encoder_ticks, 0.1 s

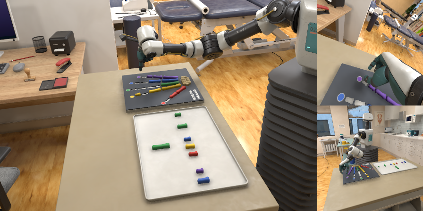R joints 31 52 75 8 -112 110, 385 -686 865, 12 -12 -98, -67 -74 1, 12, tips 15 28 124, 15 65 126, 7 43 74, -10 41 66, -21 39 60. Torso joints 251. Base. Camera 1148 429 1458, -52 -68 -52, -77 63 -6
2398,2638,2900,2134,778,3301,12,15,28,124,15,65,126,7,43,74,-10,41,66,-21,39,60,251,0,0,2048

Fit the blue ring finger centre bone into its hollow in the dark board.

2385,2639,2918,2141,780,3298,11,15,28,124,15,66,126,7,43,75,-10,41,66,-21,39,60,251,0,0,2048
